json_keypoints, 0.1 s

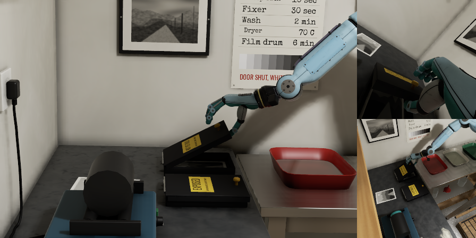R 650 569 1016, 10 47 -88, 19 86 48, 58, tips 15 10 124, 21 83 126, 4 83 125, -12 83 122, -28 86 110. Camera -1095 769 1445, 97 -4 -23, -3 -100 3
{"arm": {"points": [638.0, 512.6, 1121.4, 643.0, 535.5, 997.5, 657.6, 602.1, 1034.7], "thumb": [15.1, 10.3, 124.3], "index": [20.9, 82.9, 125.5], "middle": [4.1, 83.3, 125.4], "ring": [-12.4, 83.1, 121.7], "little": [-27.7, 85.8, 109.6]}}

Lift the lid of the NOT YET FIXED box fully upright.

{"arm": {"points": [637.1, 549.2, 1170.0, 643.9, 576.6, 1047.5, 659.4, 639.6, 1085.5], "thumb": [15.1, 13.3, 124.3], "index": [21.0, 82.8, 125.5], "middle": [4.0, 83.3, 125.3], "ring": [-12.4, 82.9, 121.7]}}
